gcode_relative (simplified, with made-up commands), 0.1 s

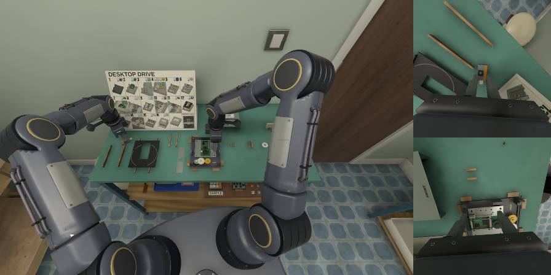R 469 -171 61, 1 0 -100, -97 26 -1, 69. L 621 254 39, 0 1 -100, 94 34 0, 19. Base. Head -15 54. Camera 45 -18 724, 56 -15 -82, -26 -97 0

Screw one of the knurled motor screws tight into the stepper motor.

T1 G91 G1 X-13.6 Y-17.3 Z0.5 A0.0 B0.0 C0.5 S68.8
